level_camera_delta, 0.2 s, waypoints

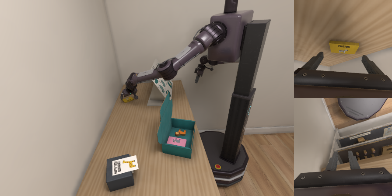R 390 626 1308, -25 97 7, -27 0 -96, 30. L -235 628 1146, -33 77 55, -86 0 -51, 110. Base. Camera 1494, -6 50 86, 99 11 0

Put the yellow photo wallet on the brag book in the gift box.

R500500500 L497517505501501500500 B500500500
